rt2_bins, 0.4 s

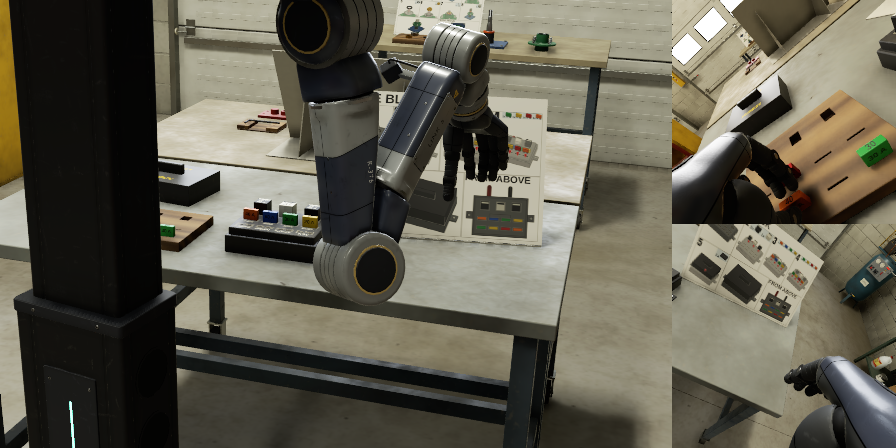R 334 -308 263, 0 0 -100, 100 0 0, 96, tips 15 -12 123, 21 106 124, 4 106 125, -13 107 122, -28 104 102. L 443 412 46, 18 3 -98, -97 -16 -19, 14, tips 15 -33 125, 24 -61 126, 6 -62 126, -10 -40 66, -21 -39 59. Base. Camera -966 -728 680, 85 41 -34, 44 -90 3

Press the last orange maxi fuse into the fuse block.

0 128 128 128 128 128 128 0 128 128 128 128 128 128 128 128 128 128 128 128 128 128 128 128 128 123 128 128 128 255 128 128 128 128 131 128 128 132 128 128 128 128 128 128 128 128 128 128
